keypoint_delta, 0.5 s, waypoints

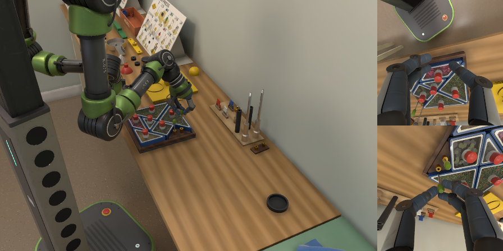R -23 844 1154, 4 98 19, -90 -5 43, 0, tips 0 -11 144, 12 11 147, -12 2 144. L -283 863 1193, 0 100 -4, -8 4 100, 32, tips 0 25 145, 12 -24 147, -12 -24 146. Base. Camera 1774, 0 62 78, 100 0 0

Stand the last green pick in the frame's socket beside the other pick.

R508507508480502486488502482t500505498i500489495m500500500 L500500500500500505500500496t500501500i500500500m500500500 B500500500
